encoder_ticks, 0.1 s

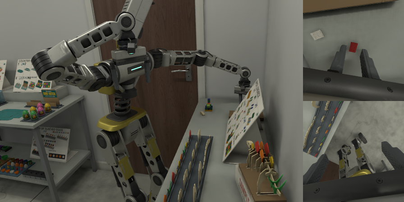R joints 137 59 -100 109 -57 110 -101, 340 -259 418, 0 0 -100, -41 -91 0, 110. L joints 76 63 -108 39 110 -66 64, 427 617 37, 0 0 -100, -100 -1 0, 30. Torso joints 441. Base. Camera 950 -854 651, -62 70 -34, 77 63 -10
3603,2714,912,3288,1404,3301,895,110,2917,2765,823,2496,3299,1292,2772,30,441,0,0,2048

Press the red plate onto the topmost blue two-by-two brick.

3603,2714,912,3288,1404,3301,895,110,2881,2743,834,2461,3316,1308,2755,30,441,0,0,2048
